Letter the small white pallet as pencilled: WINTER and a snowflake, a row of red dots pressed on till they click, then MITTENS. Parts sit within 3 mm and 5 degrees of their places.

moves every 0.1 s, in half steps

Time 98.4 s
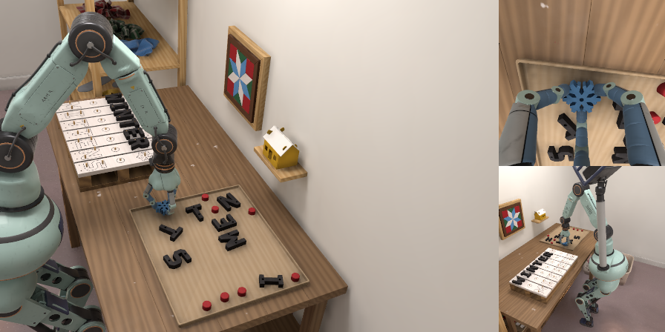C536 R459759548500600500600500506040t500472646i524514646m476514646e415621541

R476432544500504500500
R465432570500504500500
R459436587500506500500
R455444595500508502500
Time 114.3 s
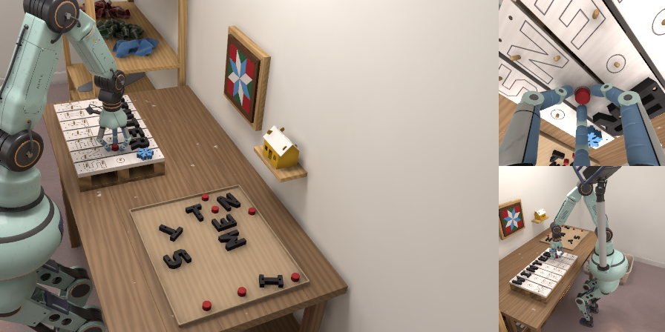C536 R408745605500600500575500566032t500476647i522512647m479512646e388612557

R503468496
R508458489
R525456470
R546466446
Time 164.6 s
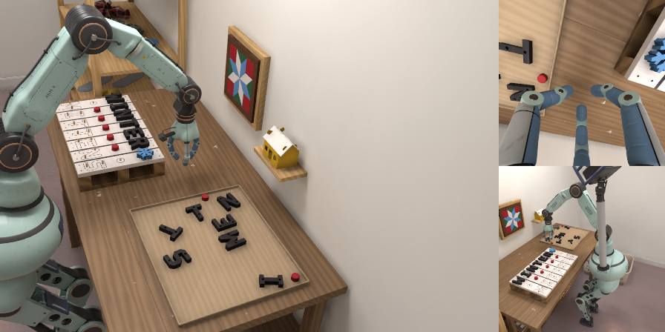C536 R473741584499600500472499596032t500476647i521512646m479512647e411622553

R589556427498482498500
R579558437500486498500
R564556448500488498500
R544548464498490498500
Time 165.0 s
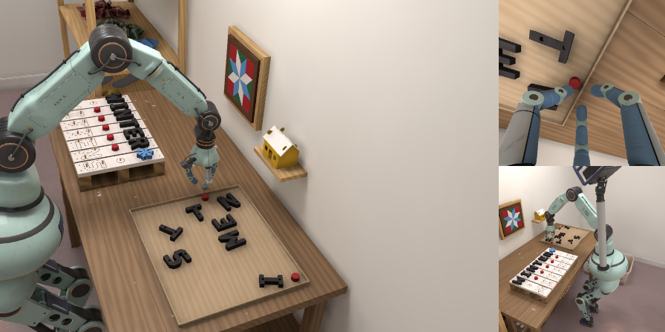C536 R488753570499600501462499592032t500476647i521512646m479512647e425632550

R522536484
R507522495
R500508498
hold
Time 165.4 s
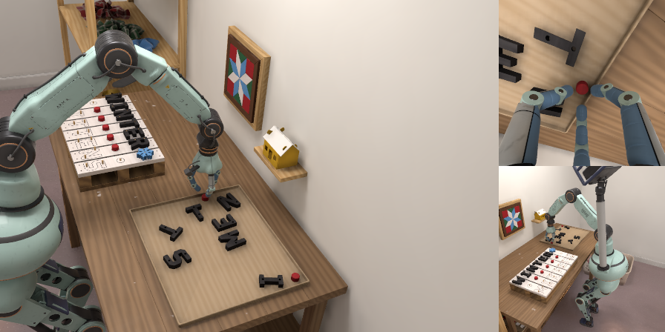C536 R490757569500600500461500592032t500476647i521512646m479512647e428636549

hold
R500502502500498500500
R500512502
R502520502
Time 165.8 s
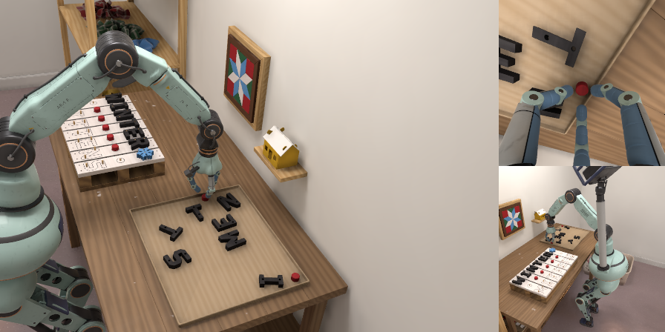C536 R490759569500600500460500592032t500476647i521512646m479512647e429636550

R502520500
R500516500
R498510500
R500506500
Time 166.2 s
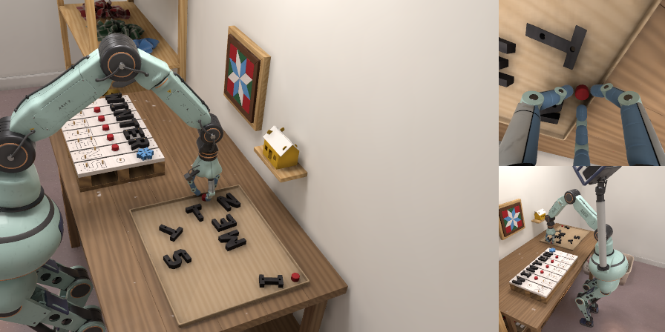C536 R490762569500600500460500592032t500476647i521512646m479512647e430638550

R504504499
R507504497
R509506498
R509506498
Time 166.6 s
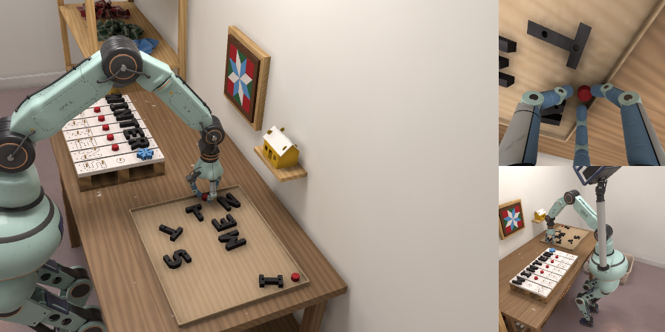C536 R492763569500600500460500592032t500476647i521512646m479512647e431639550

R509504498
R509502498
R505504497
R500506498
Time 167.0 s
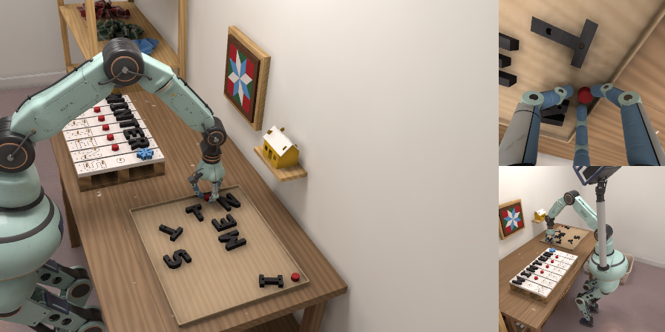C536 R493764568500600500460500592032t500476647i521512646m479512647e432641550

R500504500
hold
hold
R495500503t500505500i496498500m505498500
R491500504
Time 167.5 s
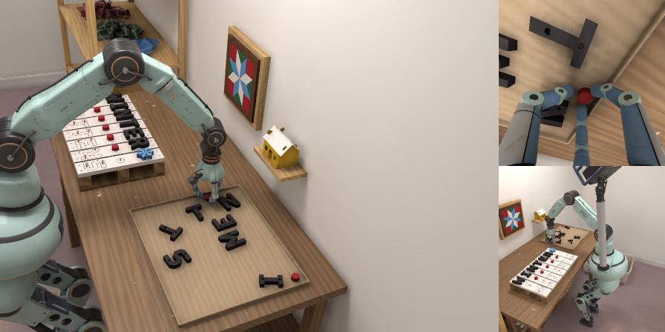C536 R493764568500600500460500592030t500477647i520512646m480511647e432641550

Rt500505500i496498500m505498500
Rt500505500i496498500m505497500
Rt500505500i496498500m505497500
Rt500501499i499499499m501499499
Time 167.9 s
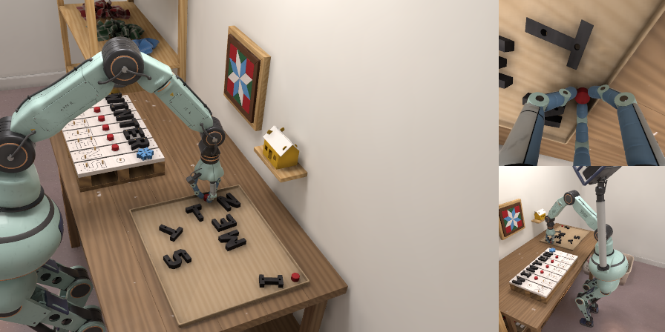C536 R492764569500600500460500592021t500483647i517510647m484509648e432640550

Rt500503498i495497497m505497497
Rt500507496i491495495m509494494
Rt500509496i489494495m512493494
R500498500
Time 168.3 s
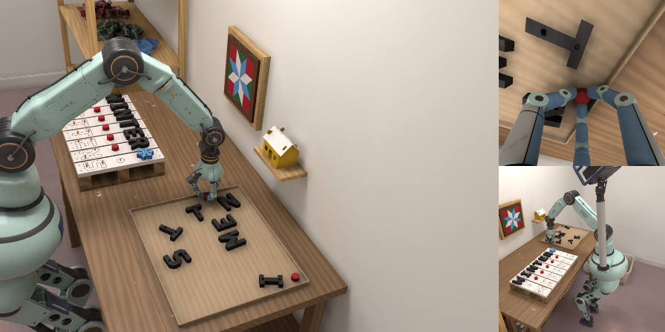C536 R492764569500600500460500592019t500483646i516509646m485508646e432640550

R500488500m511494495
R498472502
R490452508i490494495
R477434520
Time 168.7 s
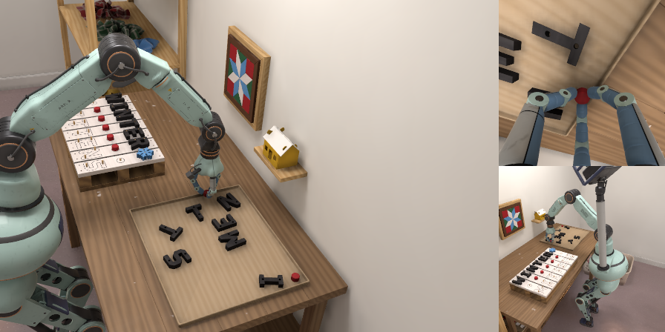C536 R491758569500600500460500592018t500483646i516509646m485508646e429637550

R454428542
R431430563
R419438575
R412446578500498502500
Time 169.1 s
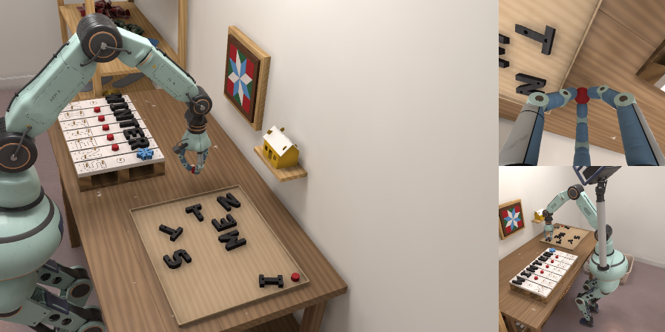C536 R478743582501600500460500592018t500483646i516509646m486509646e416625552

R411458581
R409470585
R406482587
R406490587502498502500
